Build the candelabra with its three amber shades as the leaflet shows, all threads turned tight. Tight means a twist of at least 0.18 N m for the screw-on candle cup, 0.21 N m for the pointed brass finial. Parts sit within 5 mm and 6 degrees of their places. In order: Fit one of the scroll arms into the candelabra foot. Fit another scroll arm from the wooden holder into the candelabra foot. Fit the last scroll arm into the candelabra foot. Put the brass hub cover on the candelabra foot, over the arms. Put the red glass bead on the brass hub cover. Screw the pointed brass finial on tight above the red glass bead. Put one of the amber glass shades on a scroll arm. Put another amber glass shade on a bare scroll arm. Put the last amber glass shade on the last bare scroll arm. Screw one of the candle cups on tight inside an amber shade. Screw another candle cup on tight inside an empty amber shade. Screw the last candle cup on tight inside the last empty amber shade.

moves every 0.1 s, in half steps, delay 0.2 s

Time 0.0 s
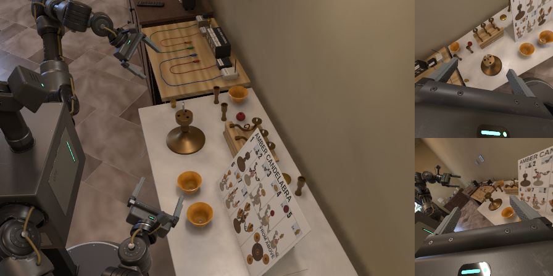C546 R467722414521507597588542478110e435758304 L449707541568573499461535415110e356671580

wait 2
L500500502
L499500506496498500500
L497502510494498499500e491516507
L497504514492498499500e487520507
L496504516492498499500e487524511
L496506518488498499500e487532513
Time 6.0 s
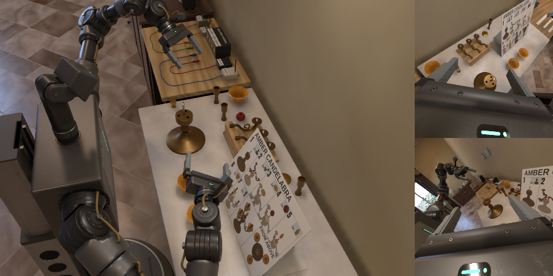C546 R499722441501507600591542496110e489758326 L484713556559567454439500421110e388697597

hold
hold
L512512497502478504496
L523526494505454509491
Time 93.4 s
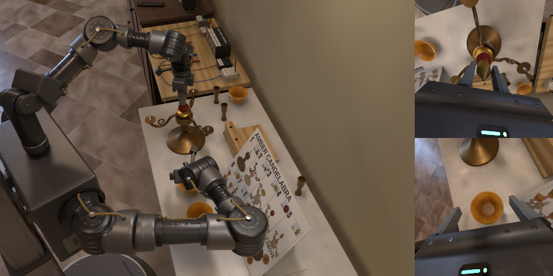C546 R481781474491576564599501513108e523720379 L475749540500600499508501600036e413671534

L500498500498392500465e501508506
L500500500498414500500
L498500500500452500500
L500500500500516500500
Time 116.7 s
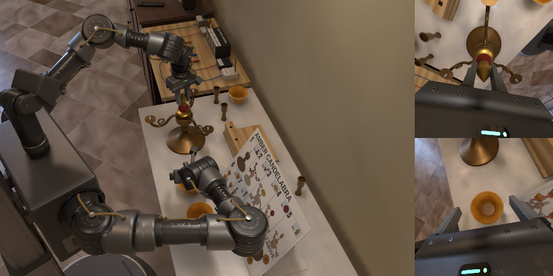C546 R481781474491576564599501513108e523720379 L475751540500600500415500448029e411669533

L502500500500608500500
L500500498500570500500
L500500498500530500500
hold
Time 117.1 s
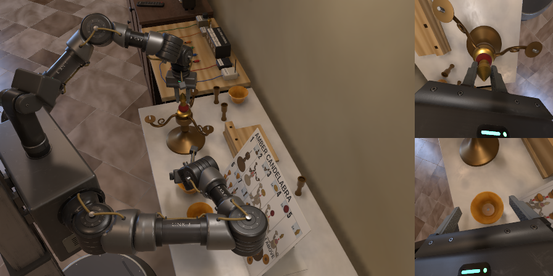C546 R481781474491576564599501513108e523720379 L475751541500600499401500512029e411666531

hold
hold
L500500500500502500514
hold
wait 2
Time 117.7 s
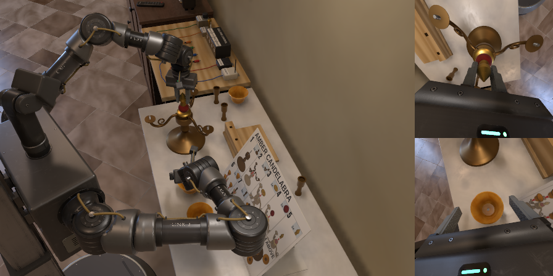C546 R481781474491576564599501513108e523720379 L475751540500600499403500525029e411666531

hold
hold
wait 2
R500514504
R499530510
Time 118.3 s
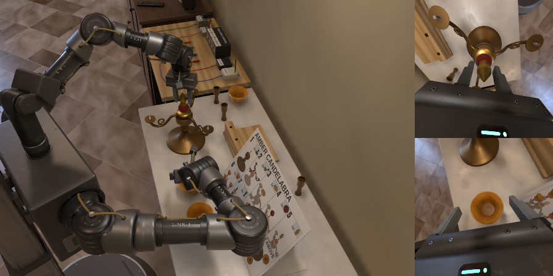C546 R481781474491576564599501513108e523720379 L475751540500600499403500525043e411666531

R501548514498500498500
R501554514
R499550510
R499538506500500500494
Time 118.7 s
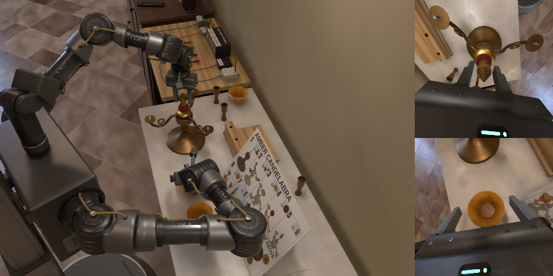C546 R481786476491576564599500513108e523725381 L475751540500600499403500525043e411666531

R500522502
hold
R500502500502500500494
R500500500
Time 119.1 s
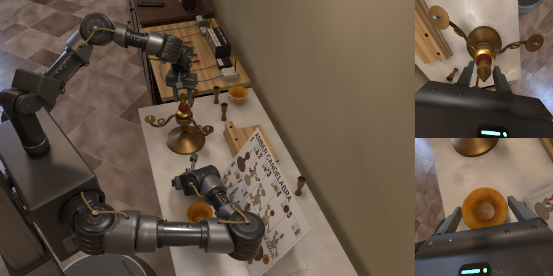C546 R481795477491577563599500514102e522731382 L475751540500600499403500525043e411666531

R500500500500500500494
hold
hold
hold
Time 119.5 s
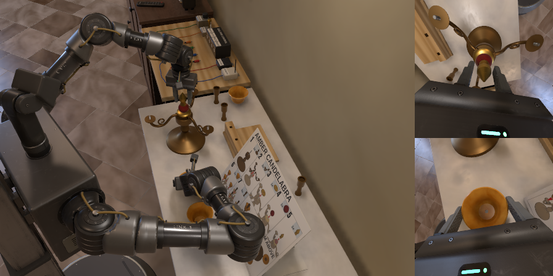C546 R481795477491577564599500514094e522732381 L475751540500600499403500525043e411666531

R500498500500500500494
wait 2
R498482502 L500486500
R495464506 L500468500
R484444522500498500500 L500446500
R470434539500496500500 L496434502500498500500
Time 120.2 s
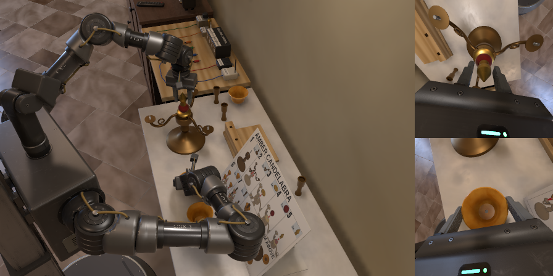C546 R481794477491577564599500514094e522731382 L475750540500600499403500525043e411665530

R456428558500494500500e492436586 L481426506494488501500
R449430571500494500500e488434599 L461430512488476503500
R444430577500494498500e478434602 L433444524476456502500
R444430579500494498500e470436600 L410462531468440501500
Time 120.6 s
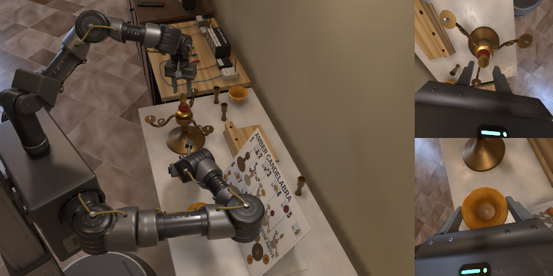C546 R476781484490576564599500516094e522721393 L474738541500600498403500523043e409660527

R444430579500494500500e465438591 L400470536462432498500
R444432579500494500500 L400472536462432494500
R446430575500494500500 L404470535465432490500
R447432573502494500500 L406468535465430486500
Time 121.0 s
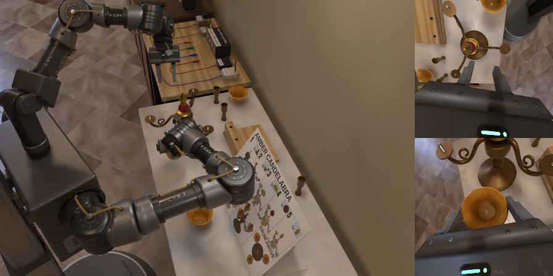C546 R467769498488577563598500520094e517708413 L461729545503598482400501491043e391657541

R447434573502494500500 L406468537468430483500
R446438575502494500500 L405468541470430479500
R449442571500494500500 L407466543475432473500
R454450562500494500500 L411468543477432472500
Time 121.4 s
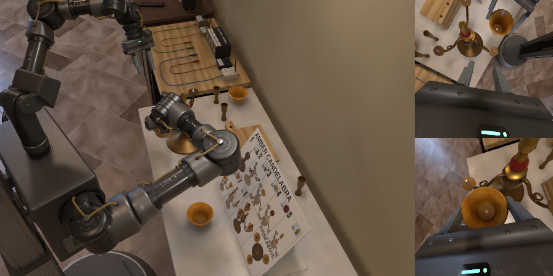C546 R454754515484577562597500524094e508698428 L439723554528589463420500440043e357667562

R461460552 L422470540483440472500
R470474543502496500500 L434474536486448477500
R481496530 L451480527492460481500
R490516519 L466488521493472487500
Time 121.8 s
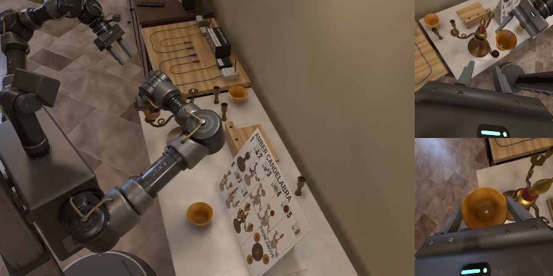C546 R444744529482577561596500528094e497691439 L421716563560575471456500410043e321686567

R497524508 L483494510497486494500
R502518502
R500508498
hold
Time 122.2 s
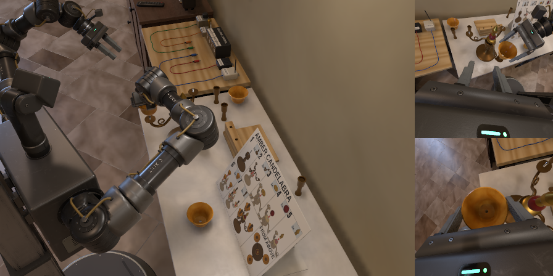C546 R441746534481577562596500529094e494692444 L413713567572566481476499403043e308696565

hold
hold
hold
R500508500
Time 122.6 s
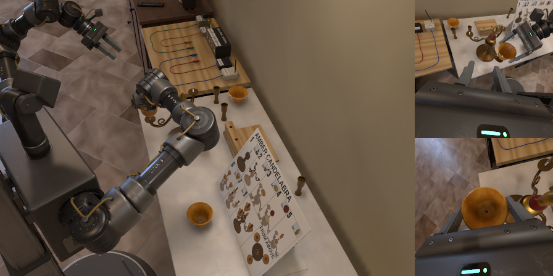C546 R441747533481576562596500529094e494693444 L413713567572567482476499403043e308696565

R498516500
R496520500
R498516500
R500512500
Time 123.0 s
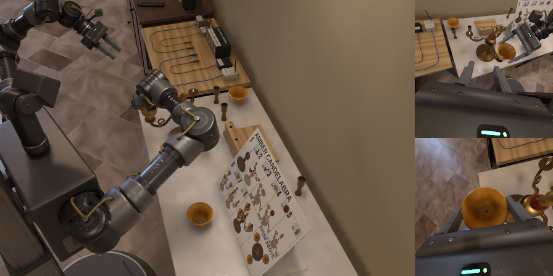C546 R441748534481576562596500529094e494694444 L413713567572567481476499403043e308696565

R500510500
hold
hold
hold
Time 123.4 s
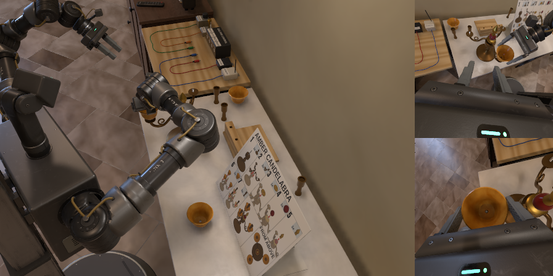C546 R441751534481576562596500529094e494696445 L413713567572567481476499403043e308696565

R500510498
R500520498
R502518500
R502508500500500500516
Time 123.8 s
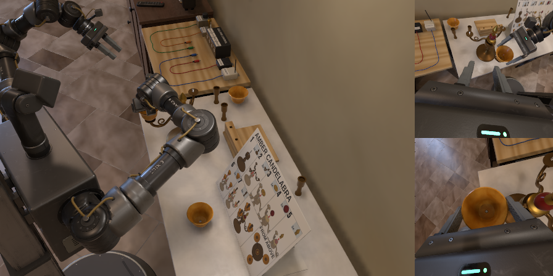C546 R441753534481576562596500529094e494697445 L413713567572567481476499403043e308695565

hold
hold
hold
hold
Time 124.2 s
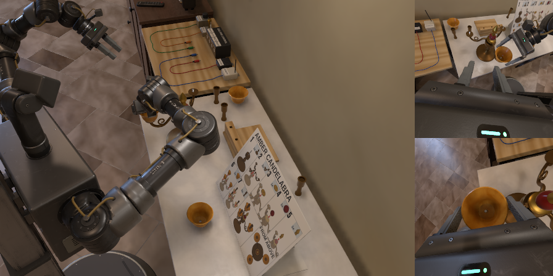C546 R441755534481576562596500529098e495699445 L413713567572567481476499403043e308695565

hold
hold
R498492500 L507506487
R498484500 L517514470500502500505
R500474500 L531526449500506502500
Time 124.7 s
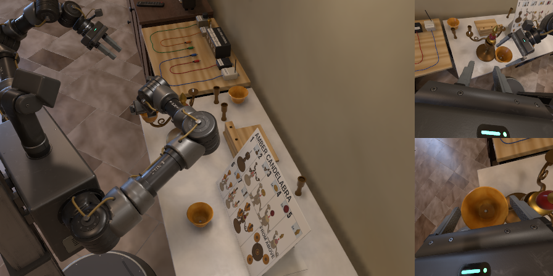C546 R441755534481576562596500529110e495699445 L413713567572567481476499403043e308696565

R502466498 L541534432502508502510
R507456493e497462490 L550540419502508500500
R514450483 L553544411500508500505
R530452459500502500500 L555546407500508500500e547478513
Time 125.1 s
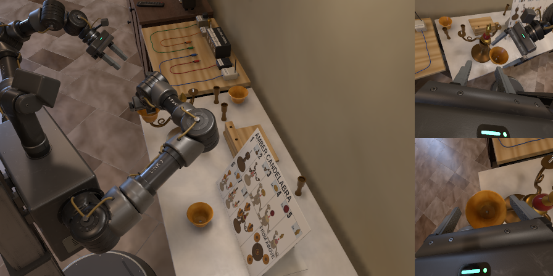C546 R441750534481576562596500529110e494696445 L419718558571568480473500404053e311695566

R551462433502506500500 L555546409500508500505e557472512
R567470416504508502500 L555546407500510502500e569472513
R573474409504506502500 L557546407500510502505e583472512
R571476409502506500500 L557546409500510500500
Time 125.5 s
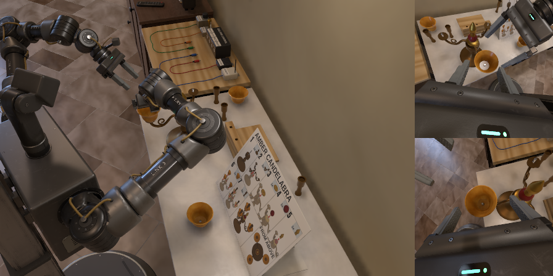C546 R448740524483576563596500527110e499689436 L431729538569568476467500406063e320691569

R571474409502506500500 L555548411500508500505
R569476408502506500500 L553546409500508500500
R572476407502506502500 L553546409500508502504e621482496
R572476407502508500500 L555546409500510502500e624488490
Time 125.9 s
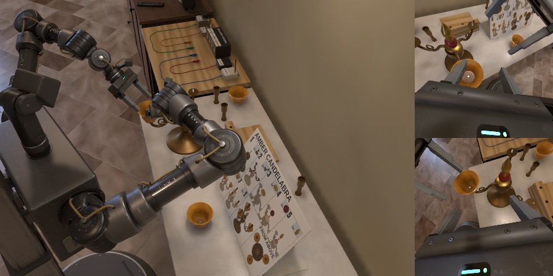C546 R463735506485574565598500522110e511687416 L442738520567569471461500408073e339686571

R572474407502508500500 L555546409500510500505e626494482
R569474408502506500500 L553546411500510500500
R571476409504506500500 L553546411500508500505
R571476409504506500500 L555546411500508500500
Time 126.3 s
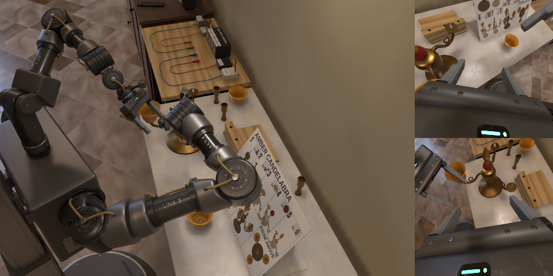C546 R477730487489573568599500517110e518688393 L453748501564569467455500411082e365683569

R572476407502508500500e494514377 L555548409500508500505e624518450
R569474410502508500500e486510382 L553546409502508500500
R569474410502506500500 L551546411502510500505
R569474408502506500500 L553544411500510500500
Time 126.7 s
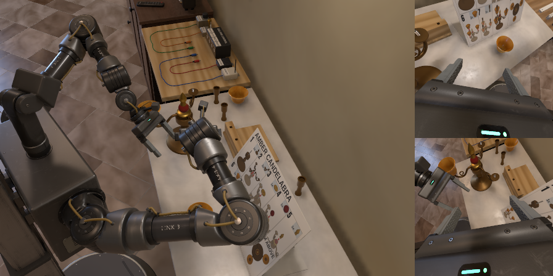C546 R490726470491571570599500513110e519691367 L463756485562570464450499413092e390686561

R571474409502506500500 L555546411500508502505
R571476411502508500500 L555546411500508502500
R571476409504508500500 L553546411500508500504e580538426
R569476410504508500500 L551544413500508500500
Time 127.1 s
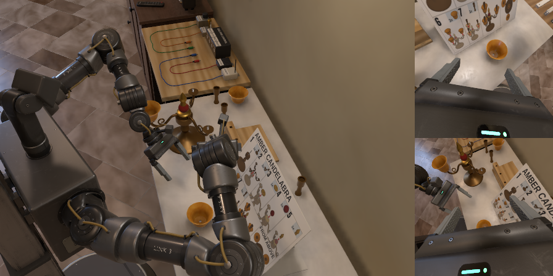C546 R506720449494570572600500508110e514695345 L475767464558571460444499417102e411693548

R565476414502506500500 L548542418502508500503
R557478427502506500500 L543536430502508500500
R548482438 L536530443500506500500
R534488457500504500500 L526522458500504500500
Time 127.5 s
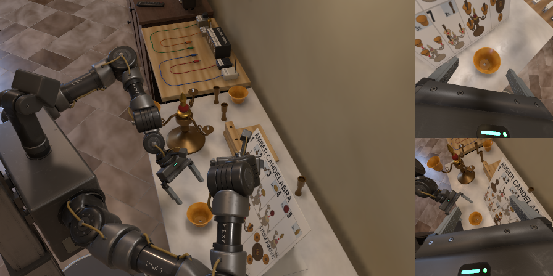C546 R520715431498568574600500503110e508700330 L486776447555572458439500420109e426701533

R523490472 L517514472
R511494487500502500500 L507506487
L502502496
R500500500
